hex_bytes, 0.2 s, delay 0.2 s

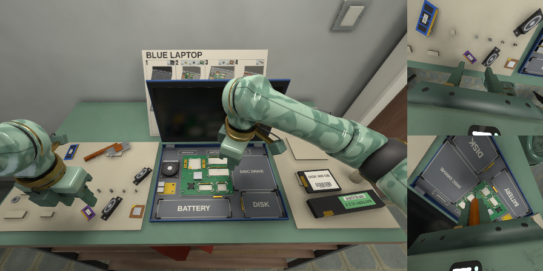R 79 403 273, -1 100 1, -45 0 -89, 16. L -300 427 177, 0 100 0, 100 0 -4, 47. Base. Head -1 47. Camera 508, 0 74 68, 100 0 0

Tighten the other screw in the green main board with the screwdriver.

7FB8028088187F6D01E83800800800800800800922800800800800800
